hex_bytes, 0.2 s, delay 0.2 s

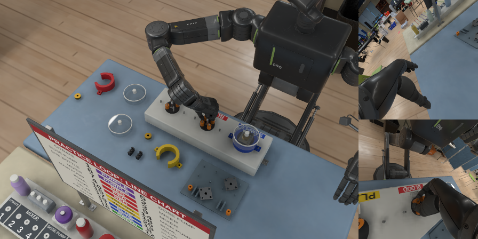R 105 1115 819, 0 100 0, 97 1 24, 3, tips 16 34 124, 16 60 125, 7 45 65, -10 42 58, -22 41 52. L 517 1020 493, 0 100 0, 53 0 85, 96, tips 15 12 123, 21 -106 124, 4 -106 125, -13 -107 122, -28 -104 102. Base. Camera 1200, 0 81 59, 100 0 0

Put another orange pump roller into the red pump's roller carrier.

8008057E8800800800EC68047E78027FF81E803800800800800800800800800800800800800800800800000800800800800800800800800800800800800800800800800800800
